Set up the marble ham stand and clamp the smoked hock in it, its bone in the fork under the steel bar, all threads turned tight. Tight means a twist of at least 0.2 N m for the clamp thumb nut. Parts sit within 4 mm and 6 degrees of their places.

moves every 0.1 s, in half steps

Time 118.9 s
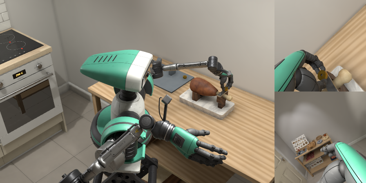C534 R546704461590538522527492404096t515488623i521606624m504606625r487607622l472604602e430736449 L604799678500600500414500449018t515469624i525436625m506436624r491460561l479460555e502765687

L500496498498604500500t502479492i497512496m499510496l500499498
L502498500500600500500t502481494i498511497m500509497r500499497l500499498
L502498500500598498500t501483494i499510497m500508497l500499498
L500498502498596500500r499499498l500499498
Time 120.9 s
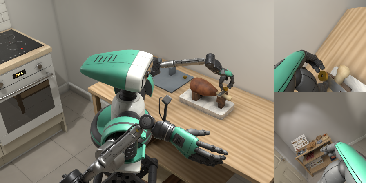C534 R546704461590538522527492404096t515488623i521606624m504606625r487607622l472604602e430736449 L605798678500600500411500455030t515476624i524430625m506430625r490459562l478460556e501764688

L500504500500406500500r500500502
L500504500500406500500r500500502
L500502498500430502500r500500502l501500502
L500500496500468502500r500500502
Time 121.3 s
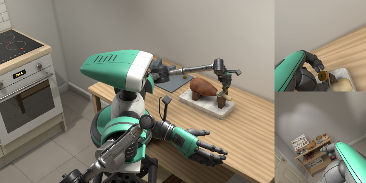C534 R547704460590538522527492404096t515488623i521606624m504606625r487607622l472604602e430736449 L605798678501600500454500411031t515476624i523430625m507430625r490460564l478461558e513772679

hold
hold
hold
Lt500499500
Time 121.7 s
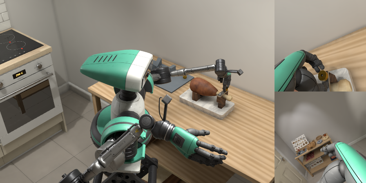C534 R546704461590538522527492404096t515488623i521606624m504606625r487607622l472604602e430736449 L605798678500600500458500409031t515476624i523430625m507430625r490460566l479460559e514772678

L500500500500498500500t500495500i500505500m500504500
L500500500t500495500e502494502
L500500500500498500500t500495500i500505500m500504500
L500500500500500500500t500495500i500505500m500504500
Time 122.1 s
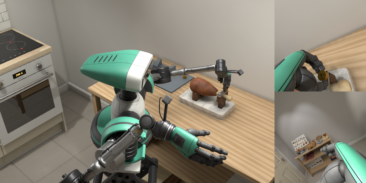C534 R547704460590538522527492404096t515488623i521606624m504606625r487607622l472604602e430736449 L605798678500600500458500409023t515472624i523434625m507433625r490460566l479460559e514772678

L500500500500514500500t500501500i501500500m500505500
L500498500500530500500t500492498i500504499m500503499
L498500500500540500500t502475491i498512496m499510496r500500498l500500498
L498500498500546500500t502471488i498514495m499511494r500500497
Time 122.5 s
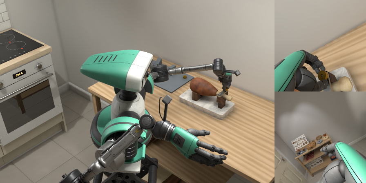C534 R547704461590538522527492404096t515488623i521606624m504606625r487607622l472604602e430736449 L605798678500600500442500418019t516470624i524436625m506436625r490460565l479460559e510770682

L500498500500546500500t502474490l501500497
L500498500500546500500t502473489i498516494m500513494r500500497
L500496500498540500500t502471488i497517494m500514494r500500497l501500498
L500496500498534500500r500500497l500500498
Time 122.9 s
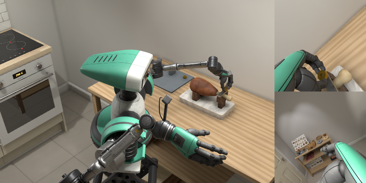C534 R546704461590538522527492404096t515488623i521606624m504606625r487607622l472604602e430736449 L604799678500600500419500442018t516469624i525436625m506436624r490460561l479460556e503766686

L500498500500530500500
L500498500500530498500i497516495m499513495r500500497l500500498
L500496500500530498500t502472489i497515495l500499498
L500496500500530500500
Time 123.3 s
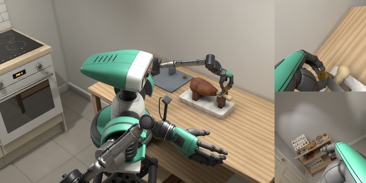C534 R546704461590538522527492404096t515488623i521606624m504606625r487607622l472604602e430736449 L604799678500600500407500462018t516469624i524436625m505436625r491460558l479460553e499763688

L502498500500524500500t502473490r499499498l500499498
L502498500500516500500
L500498500500512500500
L500498500500512500500t501472489m501511495r500498499l500499499
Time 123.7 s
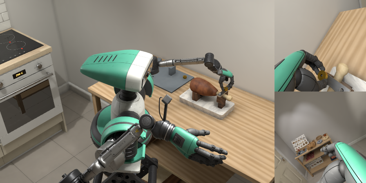C534 R546704461590538522527492404096t515488623i521606624m504606625r487607622l472604602e430736449 L604799678500600500403500475018t516469624i523436625m505437625r490459557l478459551e498761689

L500498500500514500500t500473489i498515495
L500498498500514500500
L500498498500512500500t500474490i498514495
L500498498500512500500
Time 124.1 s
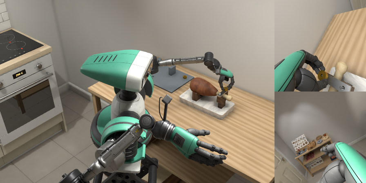C534 R546704461590538522527492404096t515488623i521606624m504606625r487607622l472604602e430736449 L604799678500600500401500484018t516469624i523436625m506436625r490457556l478458551e497761689

L500498498500514500500
L500498500500514500500
L500498500500514500500t500475491m500510496
L500498498500514500500
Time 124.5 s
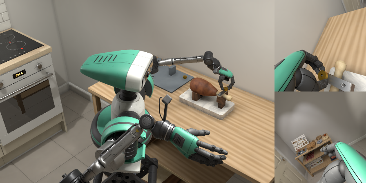C534 R546704461590538522527492404096t515488623i521606624m504606625r487607622l472604602e430736449 L604799678500600500400500494018t516470624i523436625m506436625r490457556l478458551e497761690

L500498498500512500500
L500498498500512500500t499475491
L500498498500514500500i498513496
L500498498500514500500
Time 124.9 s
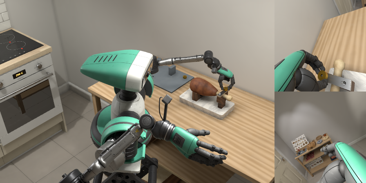C534 R547704461590538522527492404096t515488623i521606624m504606625r487607622l472604602e430736449 L604799678500600500400500505018t516470624i523436625m506436625r490457556l478458551e497761689

L500498500500514500500e502496500
L500498500500514500500
L500498498500514500500
L500498498500514500500
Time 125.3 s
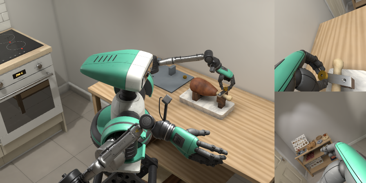C534 R546704461590538522527492404096t515488623i521606624m504606625r487607622l472604602e430736449 L604799678500600500401500513019t516470624i523436625m506436625r490457556l478458551e498761689

L500498498500514500500
L500498498500514500500
L500498498498512500500t497475490
L500498498498512500500
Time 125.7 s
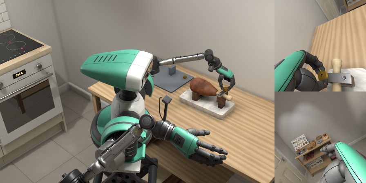C534 R547704461590538522527492404096t515488623i521606624m504606625r487607622l472604602e430736449 L604798678500600500403500523019t517470625i523436625m506436625r490457556l478458551e499762689

L500498498500514500500
L500498500500514500500t497473489i499515495m500511495
L500498500500514500500t497472489
L500498500500514500500m499512495
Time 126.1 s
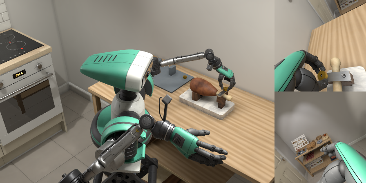C534 R546704461590538522527492404096t515488623i521606624m504606625r487607622l472604602e430736449 L604798678500600500406500533018t517470624i524437625m507436625r490457556l478458551e500763688

L500498500500514500500t496473489
L500498500500512500500t496479493i498509497m500509497
L500498500500504500500t499493498i499503499m501503499
L500498500500496500500t500501500i500499500m501499500
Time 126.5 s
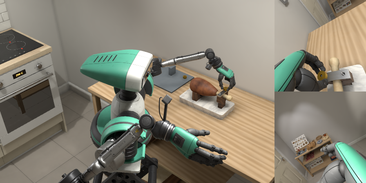C534 R546704461590538522527492404096t515488623i521606624m504606625r487607622l472604602e430736449 L604798678500600499408500539018t518470624i524437625m506436625r490457556l478458551e501764688

L500498500502492500500t500501500i500499500m501499500
L500500500500488500500t499501500i500498500m500498500
L500500500500488500500t499502500i500498500m500498500
L500500500500484500500t499504500i500495500m500495500r500501501l500501501
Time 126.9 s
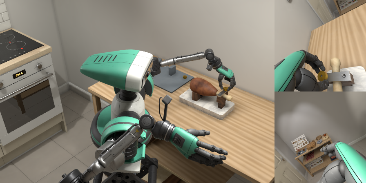C534 R546704460590538522527492404096t515488623i521606624m504606625r487607622l472604602e430736449 L605798678500600500405500532023t518473625i524435625m506434625r490457556l478458551e500763688

L500498500500454500500t498504500m500496500r500503503
L500498500500422500500m500498500r500502506l500501504
L498498498500404500500t498501500i499499500l501503505
L498498498500396500500r500500503l501501506
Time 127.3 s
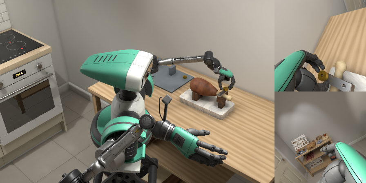C534 R546704461590538522527492404096t515488623i521606624m504606625r487607622l472604602e430736449 L604798678499600500400499492031t516476625i524431625m506430625r490460560l478460553e498760689

L502500498500394498500r500500502
L502502500500396500500r500500502l500499503
L502502498500428500500r500500502l500500502
L500500496500470500500r500500502
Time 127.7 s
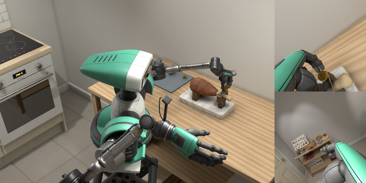C534 R547704461590538522527492404096t515488623i521606624m504606625r487607622l472604602e430736449 L605798678501600500436500423031t515477625i523431625m506430625r490460564l478460559e508769683

Lr500500502
L498500500
Lt500497500i500501500m500502500
L500500500500496502500t500491500i500507500m500507500
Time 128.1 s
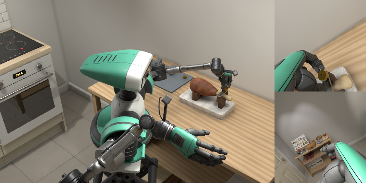C534 R546704461590538522527492404096t515488623i521606624m504606625r487607622l472604602e430736449 L604798678501600500438500421030t515476625i523431625m506431625r490460566l478461560e508769682

L500500500500488502500t500491500i500509500m500509500
L500500500500488500500t501490498i500505499m500505499l501500499
L500500500500490500500t503476491i498511496m499510495r500500498l501500498
Lt505461480i497518492m499517490r500500497l501500497
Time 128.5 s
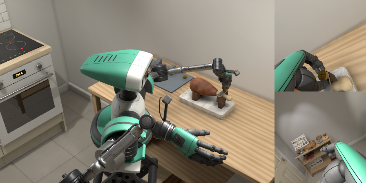C534 R547704461590538522527492404096t515488623i521606624m504606625r487607622l472604602e430736449 L604798678500600500445500417019t515470625i524435625m506435625r490460565l479461559e510770681

L500500500t506459478i497521492m499519490r500500497
L500498500500506500500t506458478i497523491m499521490r500500497l500500497
L500498500500512500500t506459478r500500497
L500498500500514500500r500500497l500500498
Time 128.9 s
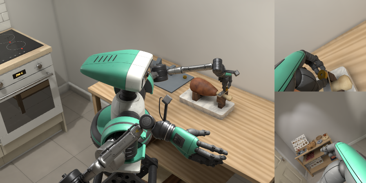C534 R547704461590538522527492404096t515488623i521606624m504606625r487607622l472604602e430736449 L604799678500600500442500419016t516468624i525436625m504437624r490460561l479460555e510770682

L500498500500514500500r500500497l500499498
L500498500500514500500
L500498500500514500500t503460479m502518491r500499498l500499498
L502498500500514500500
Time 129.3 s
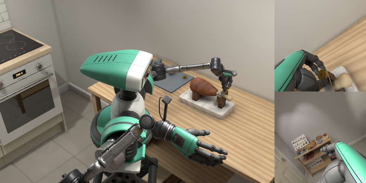C534 R546704461590538522527492404096t515488623i521606624m504606625r487607622l472604602e430736449 L604799678500600500434500425016t518468624i525435625m504438625r490460558l479459553e507769683

L502498500500514500500
L502498498500514498500t500461480i495523491m499517492r499499499l500499499
L502498498500514498500
L502498498500516500500t499463481i495522491m499516492r500499499l500499499
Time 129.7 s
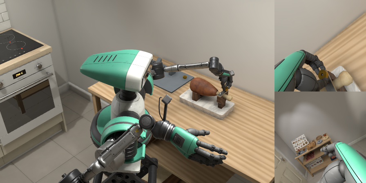C534 R546704461590538522527492404096t515488623i521606624m504606625r487607622l472604602e430736449 L604799678500600500427500432017t519468624i525435625m505438625r490459557l478458552e505768685

L502498498500516500500r500499499
L502498498500514500500
L500498500500514500500t499468485i498520493m500514493
L500498500500508500500t498486496i499509498m500506498
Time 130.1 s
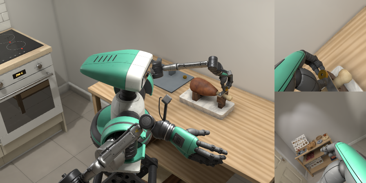C534 R546704461590538522527492404096t515488623i521606624m504606625r487607622l472604602e430736449 L604799678500600500420500440017t520468624i523434625m505438625r490458556l478458551e503766686

L502498498500498500500t499500500i500499500m500499500
L502498498500492500500t499501500
L500500498500488500500t499501500i500498500m500498500
L500500500500488500500t499501500i500498500m500498500
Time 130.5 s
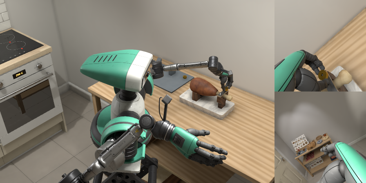C534 R546704461590538522527492404096t515488623i521606624m504606625r487607622l472604602e430736449 L604798678500600500423500436022t519471625i523432626m505436625r490458556l478458551e504767685

L500500500500490500500t499504500i500496500m500495500r500501501l500500501
L500500500500494500500t497507500i500496500m501493500r500501502l500500503
L500500500500496500500t497505500i500499500m501495500r500501506l501502505
L500500500500484500500t497502500i500502500m501499500r500501505l501504504
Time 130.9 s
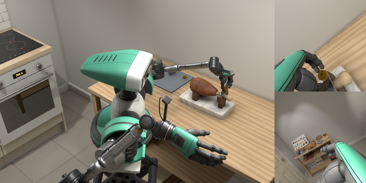C534 R546704460590538522527492404096t515488623i521606624m504606625r487607622l472604602e430736449 L605798678500600500427500432032t517477625i523428626m505430625r490459559l478459554e505768684

L500500500500470500500m501501500l501502504
L500500500500476500500t499499500r500500502l501501503
Lr500500502l500500502
Lr500500502l500500502
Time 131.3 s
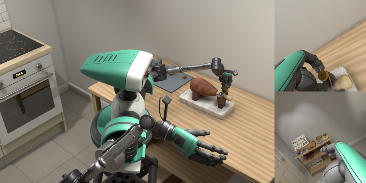C534 R547704460590538522527492404096t515488623i521606624m504606625r487607622l472604602e430736449 L605798678500600500438500421030t515476625i523431626m506431625r490460563l479461558e509770682

Lr500500502
Lr500500502
hold
Lt500495500i500506500m500504500
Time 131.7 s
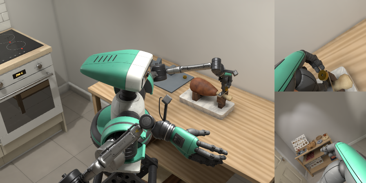C534 R546704461590538522527492404096t515488623i521606624m504606625r487607622l472604602e430736449 L605798678500600500438500422030t515476625i523431626m506431625r490460566l479461560e509770682

L500500498500498500500t500489500m500510500
Lt500494500i500506500m500510500
L500500500500498500500t500499499i500503499m500501500
Lt501486495i499509497m500505497r500500499l500500499
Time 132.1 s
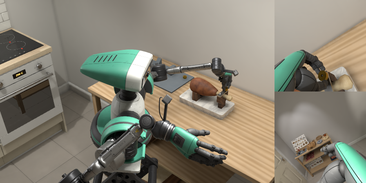C534 R546704461590538522527492404096t515488623i521606624m504606625r487607622l472604602e430736449 L605798678500600500439500421021t515472625i524435626m506436626r490460566l479461560e509770682

Lt503469487i498516494m499512493r500500497l501500497
L500500498500502500500t505461481i497521492m499518491
L500498500500508500500t503468487i497517494m499514494r500500497l501499497
L500498500500512500500t503470488r500500497l501500497
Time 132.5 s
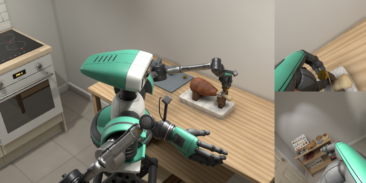C534 R546704461590538522527492404096t515488623i521606624m504606625r487607622l472604602e430736449 L605799678500600500436500423017t516469624i524436625m506437625r490460562l479460556e508770682

L500498500500514500500t504466485i497519493m500515493l500500498
L500498500500514500500t504462481i497522492m500517492r500500497l500500498
L500498500500514500500t504458477i496524490m500519490l500500498
L502498498500514500500r500499497l500499498
